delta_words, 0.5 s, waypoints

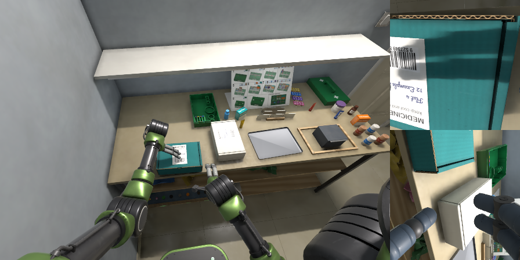R 65 745 338, -7 58 81, -4 -82 58, 37, tips 0 -27 146, 12 27 147, -12 26 147. L -154 837 470, 31 95 0, -95 31 0, 126, tips 0 75 145, 12 -74 147, -12 -73 147. Base. Head -8 52. Camera 1714, 0 79 61, 100 0 0

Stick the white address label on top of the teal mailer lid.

R right 4 up 2 tipaway 0 open 1t500500500i500500500m500501500 L right 2 down 30 near 3 tipaway 0t500500500i500499500m500499500 B500500500
